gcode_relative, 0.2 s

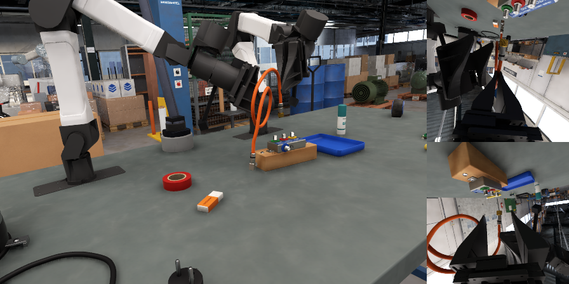R 285 85 126, 51 72 -47, -82 57 -1, 52. L 316 127 178, 31 -90 -30, 94 33 0, 6. Camera 763 -390 241, -79 55 -26, 58 81 -7

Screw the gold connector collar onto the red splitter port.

T2 G91 G1 X0.0 Y0.0 Z0.0 A0.0 B0.0 C0.0 S0.0
